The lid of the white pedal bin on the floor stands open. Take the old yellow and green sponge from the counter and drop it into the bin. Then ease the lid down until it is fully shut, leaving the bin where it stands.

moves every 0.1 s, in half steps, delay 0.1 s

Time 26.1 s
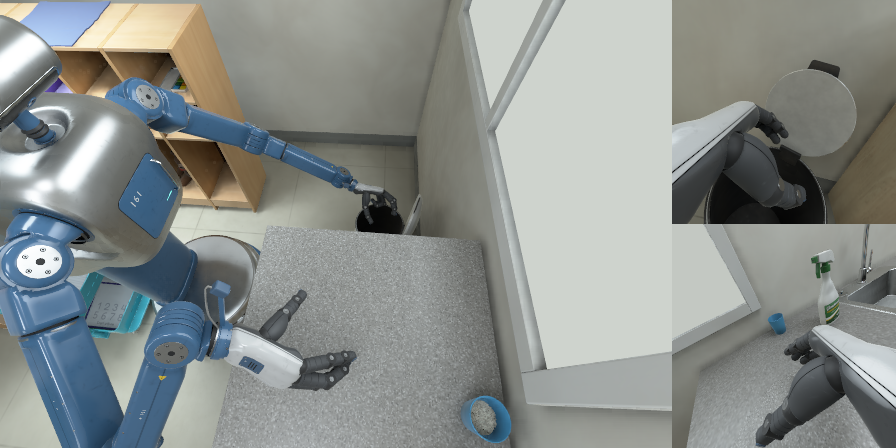C560 R484666281558562553563507423136t521484675i530648677m506649678r482650673l460647646e369701213 L538814441533562429406516470093t521491677i534377678m509378678r486443594l470444585e395728491

L502414492532514492500t500491500i500511500m500511500
L505420491531514494500t500491500i500511500m500511500
L506420492532514492500t500491500i500511500m500511500
R498498499 L511420492535512489500t500490500i500506500m500505500e551400536
L512422490536510488500t500490500i500506500m500505500e546410525
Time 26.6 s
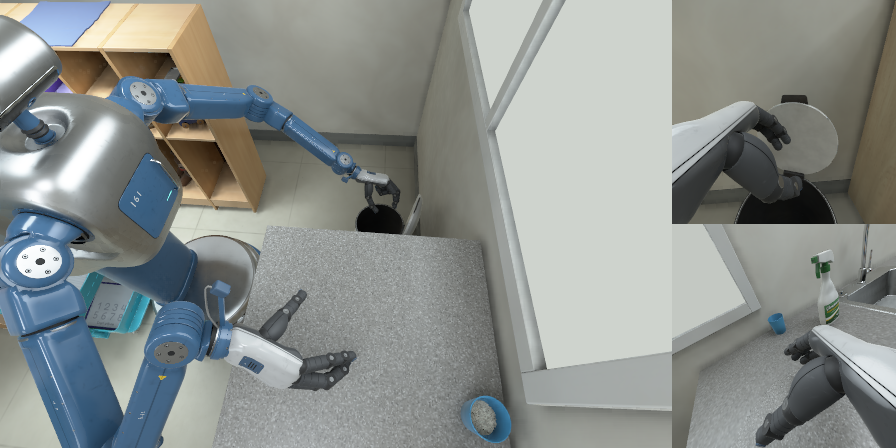C560 R484666281558562552563506423136t521484675i530648677m506649678r482650673l460647646e369701213 L539791440532579448405530488061t521477677i534394678m509395678r486443594l470444585e403702512

L516418486539510487500t500499500i500503500m500502500l500500499e544420515
L526408482548510483500t500501500i500502500m500501500e543432505
L535406473555508477500t500498500i500502500m500501500e549442490
L545414467558504472500e554460472
L556430464555502468500t500492499i500504499m500503499r500500498l501500498e556486455
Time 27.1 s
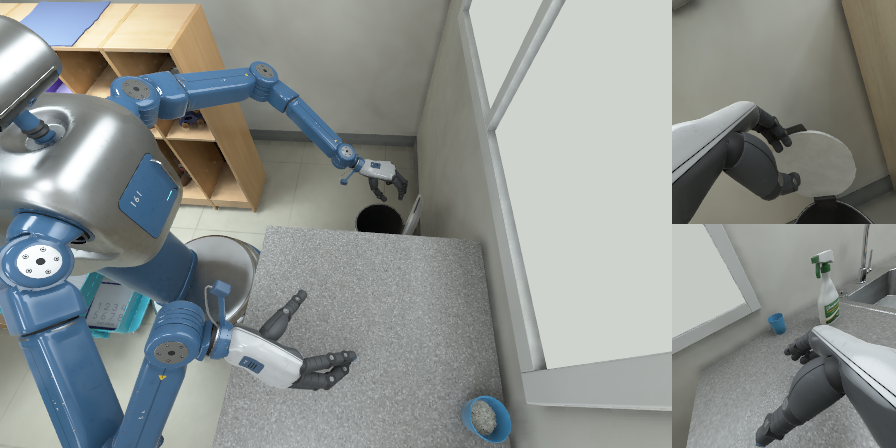C560 R484666281558562552563506423136t521484675i530648677m506649678r482650673l460647646e369701213 L546770439543588481412546510050t521471677i534400678m509400678r486443594l469444584e413683516

L566452461548498465500t500498500i500500499m500501500r500501500l501500500e556516437
R499498502 L566472461539494466500i500499500r500500501
L556490467526492473500
L542498477513494480500l500500501
L520500488507498488500
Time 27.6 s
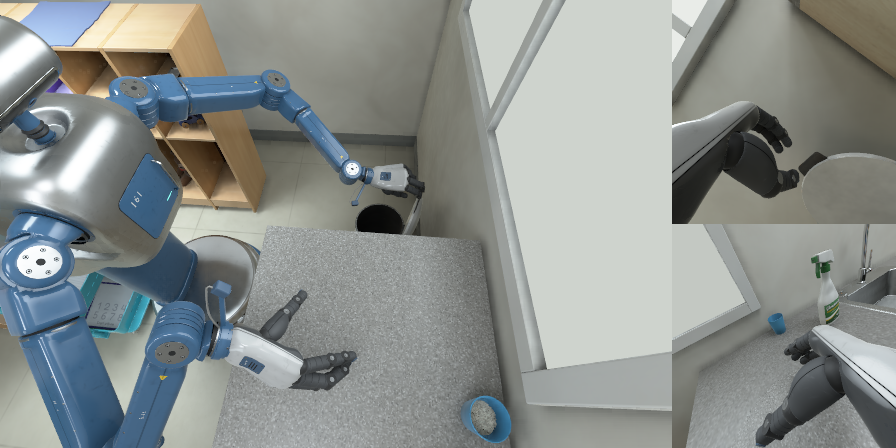C560 R484666281558562552563507422136t521484675i530648677m506649678r482650673l460647646e369701213 L563758431566574516426560530044t521466677i534401678m509401678r486443594l470444584e426685502

hold
hold
L499498502498500499500
hold
L503504499t500499500i500501500m500501500
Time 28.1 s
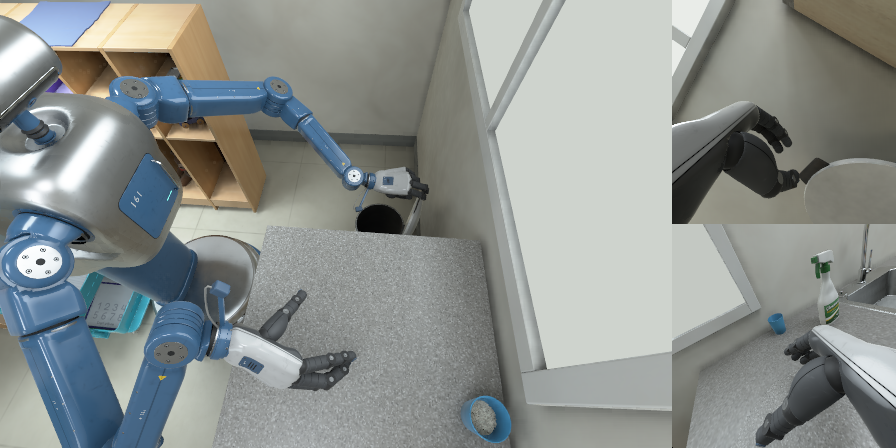C560 R484666281558562552563506423136t521484675i530648677m506649678r482650673l460647646e369701213 L566758430569570518429563531044t521466677i534401678m509401678r486443594l470445585e427688499

R497498501 L510518494
L514534491
L514546491e513526459
L508550493e509526462
L501546498e505528469
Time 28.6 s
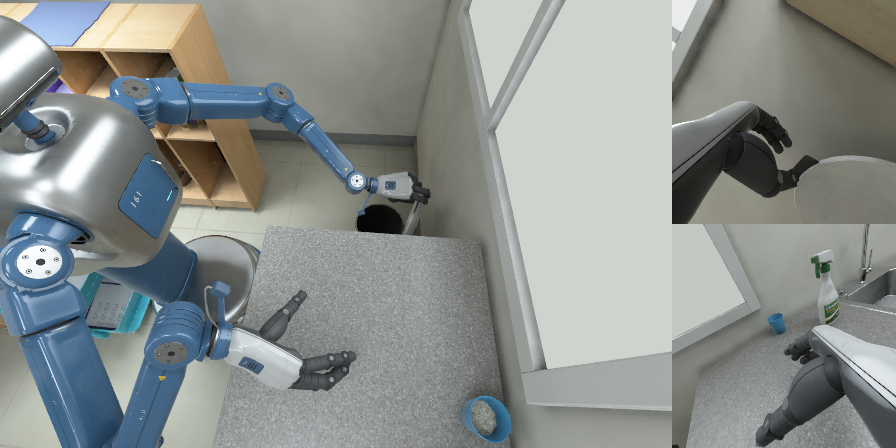C560 R484666281558562552563506423136t521484675i530648677m506649678r482650673l460647646e369701213 L569765428569570518429563531042t521465677i534402678m509402678r486443594l470445585e428692493

L491536504498498499500t500496500i500503500m500503500
L475522509t500497499i500501500m500501500
L460514515499500497500t500494498i500503499m500502499r500500498l500500498
L455504521t500498500i500502500m500501500r499500500l501500500
L448504525499500497500t500499500i500501500l501500500e473500533
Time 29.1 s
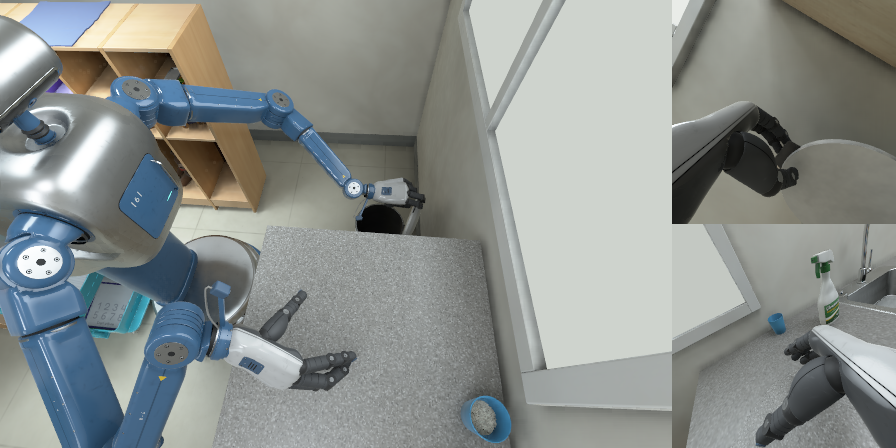C560 R484666281558562553563507423136t521484675i530648677m506649678r482650673l460647646e369701213 L565774430570569518429564530037t522461676i534404678m509403678r486443594l470444584e426697493

R499498502 L440504527497500496500t500497500i500502500m500503500r500500498l500500499e469500538
L433510528497500496500t500496499l500500498e463504539
L432514529t500499500i500501500m500501500r500500498l500500499e461506538
L435516529499500497500t500505500i500497500m500498500r500500501l500500501e464506533
L435520529497500496500t500508501i500495500m500496500r500500502l500500502e464508529
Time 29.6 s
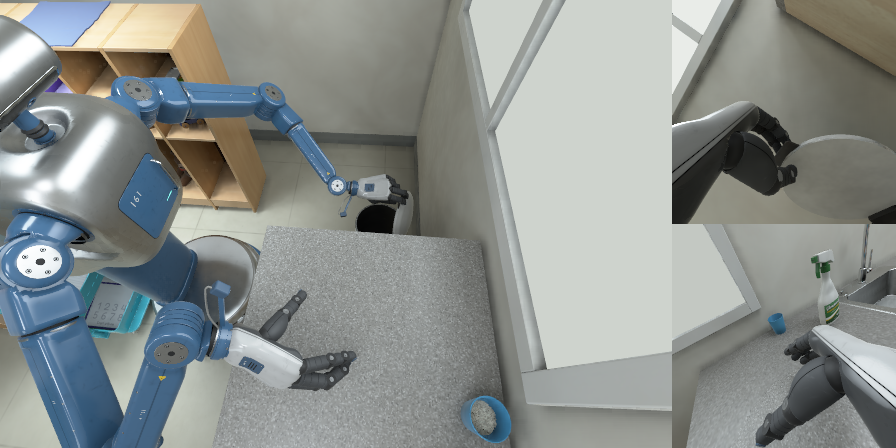C560 R484666281558562553563507423136t521484675i530648677m506649678r482650673l460647646e369701213 L549776437572567517431566529030t522457676i534406678m509406678r486443592l470444583e416697505

L437526528498500495500t500506501i500497500m500498500r500500502e467510523
L440532527t500506500i500496500m500496500
L442538523499500497500t500503500i500498500
L445542523497500496500t500505500i500495500m500494500
L448546522t500502500i500498500m500498500
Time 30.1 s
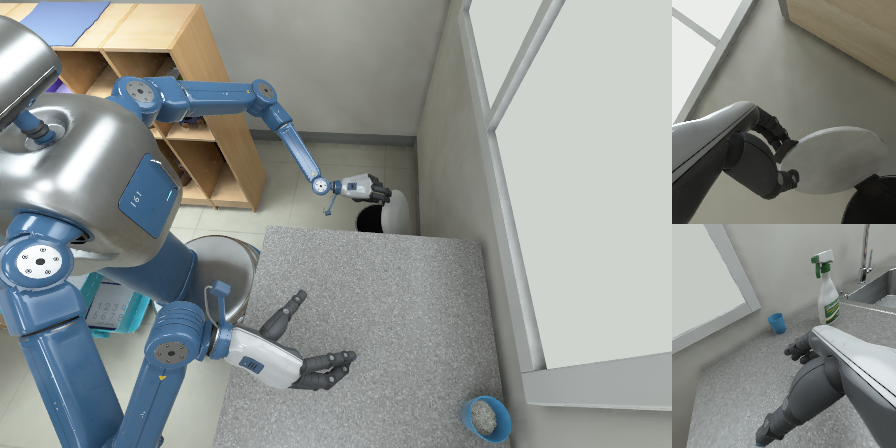C560 R484666281558562553563507423136t521484675i530648677m506649678r482650673l460647646e369701213 L532784444574565516433569528046t521467676i534400678m509400678r486443594l469445585e406700512

L452550522499500497500t500504500i500496500m500496500e482518500
L456552519500500496500t500502500i500498500m500499500e486522492
L459556517499500497500t500505500i500495500m500495500e486528488
L461560513499500497500t500502500i500498500m500498500e488532484
L466560513499500497500t500505500i500495500m500495500e491534479
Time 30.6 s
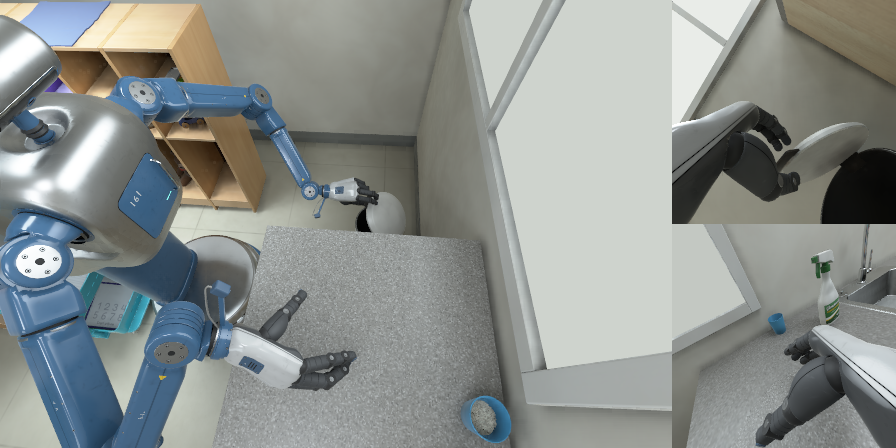C560 R484666281558562552563506423136t521484675i530648677m506649678r482650673l460647646e369701213 L520798449576563515436571527055t521471676i534395678m509395678r486443594l469445585e400705512

L471562512499498497500t500502500i500498500m500499500e494536474
L479562509499498497500t500505500i500495500m500496500e497538467
L483562507499500497500t500502500i500499500m500498500e499540463
L489554503499500497500t501505500i500496500m500495500e500536462
L492544502t501507500i500494500m500494500e503530465
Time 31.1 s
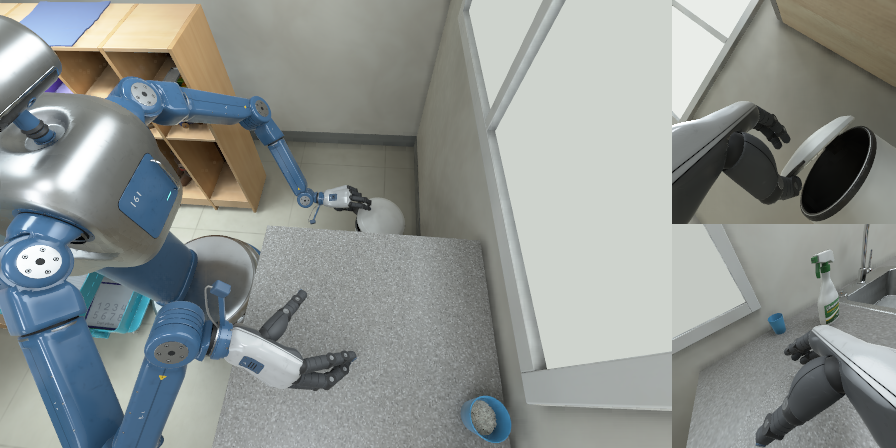C560 R484666281558562552563506423136t521484675i530648677m506649678r482650673l460647646e369701213 L513815452578561514438574526068t521478676i534390678m509390678r486443594l469445585e398714506

L496532500500498500500t501508500
L497524501500498500500
L497516501t500502500
L497510501
L498506499500500500500t499498500
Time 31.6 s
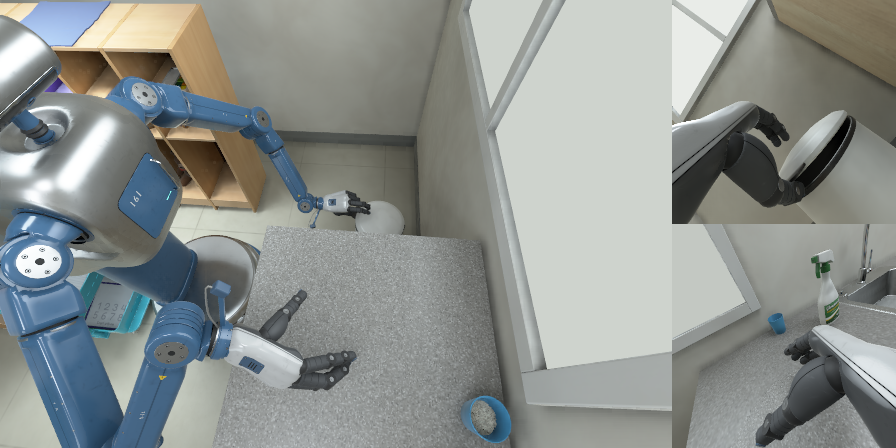C560 R484666281558562552563506423136t521484675i530648677m506649678r482650673l460647646e369701213 L512824452579560514439575526082t522487677i534384678m509384678r486443594l469445585e398720499

L500506500t499497500
L499506502t499496500
L499504502
L500504500t500496500
L500504500t500496500
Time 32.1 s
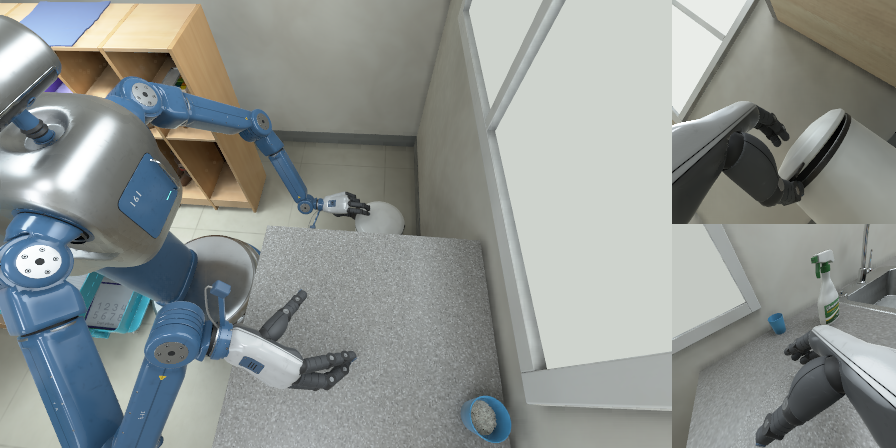C560 R484666281558562552563506423136t521484675i530648677m506649678r482650673l460647646e369701213 L512826452579560514439575526081t521486677i534384678m509384678r486443594l469445585e398722497

L500506500
L500506500t500497500
L498504499498500499500t500497500
L498504499
L500506500
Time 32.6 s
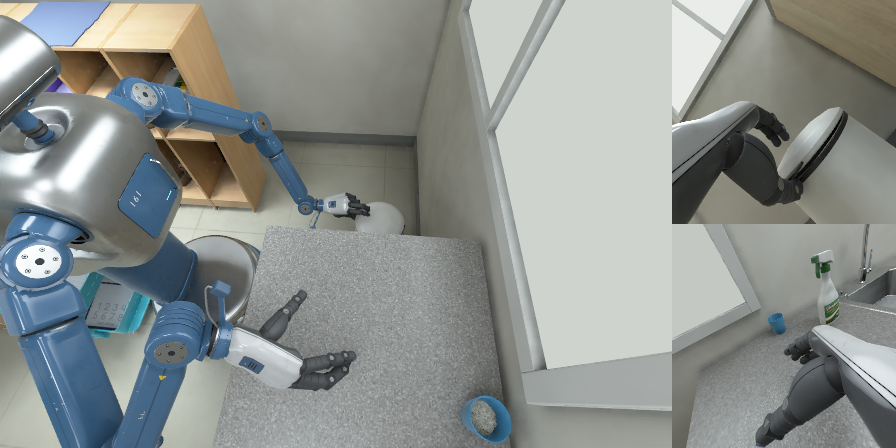C560 R484666281558562552563506423136t521484675i530648677m506649678r482650673l460647646e369701213 L512828452579560514439575525078t521483676i534384678m509384678r486443594l469445585e398723496

L500506500
L500504500
L500504500
L500506500
L500506500
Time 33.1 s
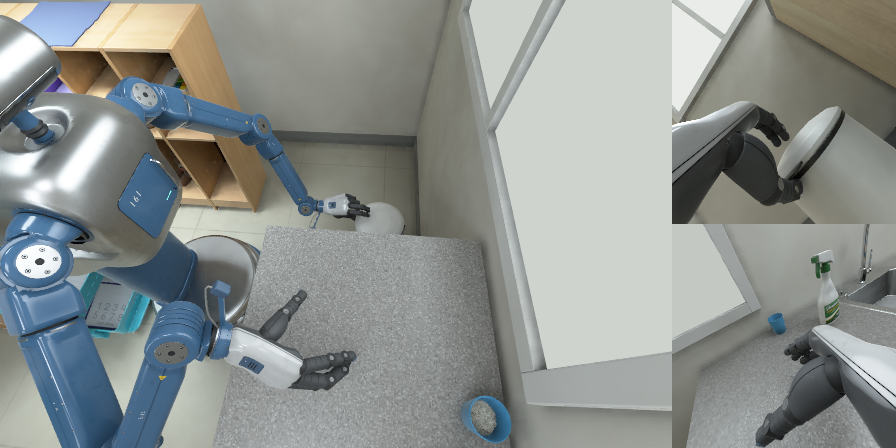C560 R484666281558562552563506423136t521484675i530648677m506649678r482650673l460647646e369701213 L512830452579560513439575525078t521483676i534384678m509384678r486443594l469445585e398724494

hold
Lt501500501
hold
hold
L483496507t502502500i500498500m500497500
L466492513t502506500i500494500m500494500
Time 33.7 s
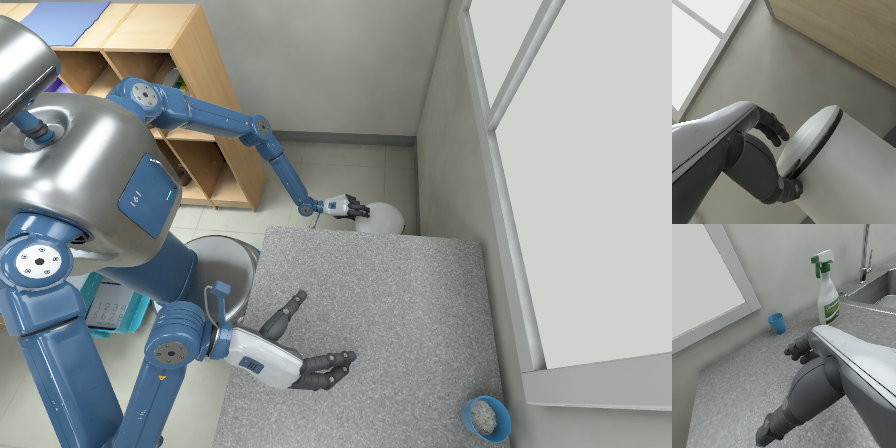C560 R484666281558562552563507423136t521484675i530648677m506649678r482650673l460647646e369701213 L511831452579560514439575525078t521483677i534384678m509384678r486443594l469445585e398725493

L448478517501500498500t501509499i500492500m500492500
L442458512t499507499e478472554
L454436496e485460558
L475418482t499501500e492456553
L486408475e495456547
